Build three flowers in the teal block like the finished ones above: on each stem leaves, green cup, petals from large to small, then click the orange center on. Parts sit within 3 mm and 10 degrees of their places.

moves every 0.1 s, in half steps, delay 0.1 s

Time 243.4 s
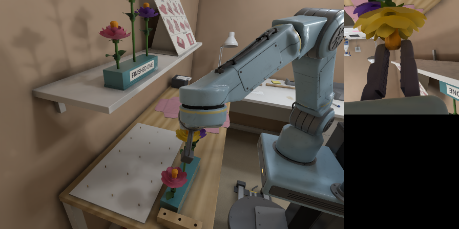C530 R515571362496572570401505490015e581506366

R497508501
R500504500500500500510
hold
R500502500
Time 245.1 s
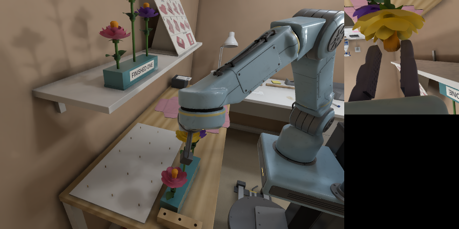C530 R514572362496572570401505490025e581506365

R495490497
R494482495
R497472492
R502456487
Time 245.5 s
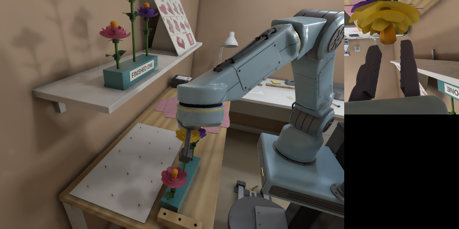C530 R513569361496572570401505490025e581506365

R502442483
R500438478
R501438471
R502440470
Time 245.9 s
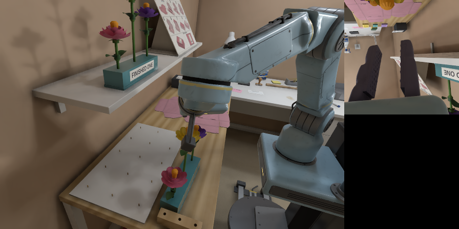C530 R514557357496572569401505490025e583505364

R502452474
R500466482
R501476489
R501486494
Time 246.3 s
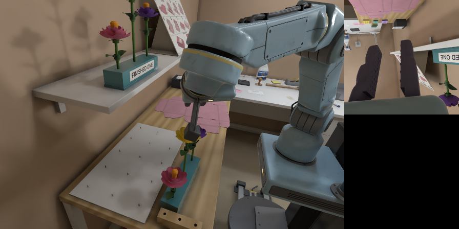C530 R514547352496572569401505489025e584507360

hold
hold
hold
hold
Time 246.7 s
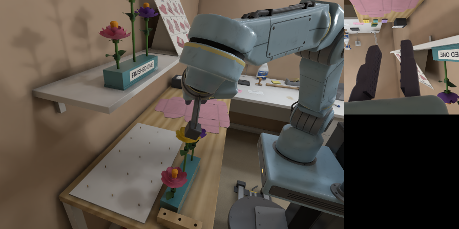C530 R514546351496572570401505489025e584507359

hold
hold
hold
hold
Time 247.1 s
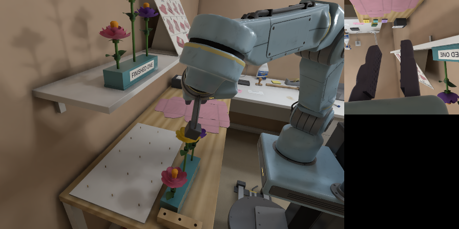C530 R514546351496572570401505489025e584507359

hold
hold
hold
hold
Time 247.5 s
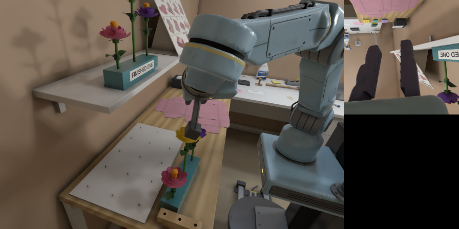C530 R514546351496572570401505489025e584507359

done
